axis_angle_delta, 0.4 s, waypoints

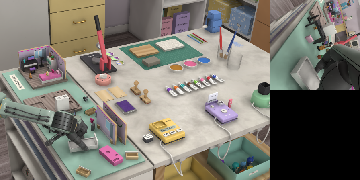R 567 -117 797, 51 -1 -86, 2 100 0, 33, tips 20 20 148, 20 91 150, 8 53 81, -13 48 72. Camera 251 -1519 1951, 30 79 -53, 95 -32 5

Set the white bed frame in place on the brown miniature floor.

position: 0.0 0.0 0.3; gripper: 1.8; thumb: 0.1 0.8 -0.1; index: 0.1 -0.8 -0.1; middle: 0.0 0.0 -0.4; ring: 0.0 0.2 -0.4
